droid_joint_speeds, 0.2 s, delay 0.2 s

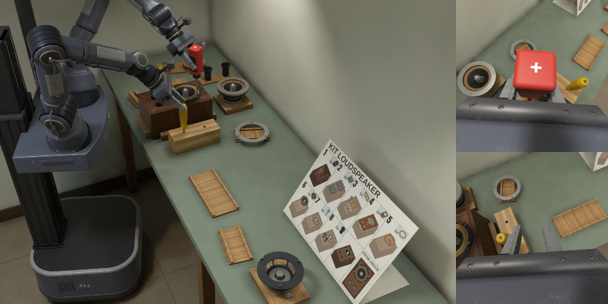R joints 10 8 29 122 112 -32 63, 477 -172 1052, 64 1 -76, 1 -100 -1, 36. L joints 26 31 60 105 117 -35 26, 541 45 1084, 58 -41 -71, -58 -81 0, 42. Torso joints 514. Base. Camera 502 -1731 2109, 7 77 -63, 100 -9 0

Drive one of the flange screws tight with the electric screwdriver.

[0.00, 0.00, 0.00, 0.00, 0.00, 0.00, 0.00, 0.67, 1.07, -0.17, 0.71, 0.19, 0.64, 0.03, -0.96, 0.71, 0.000, 0.000, 0.000, 0.00]
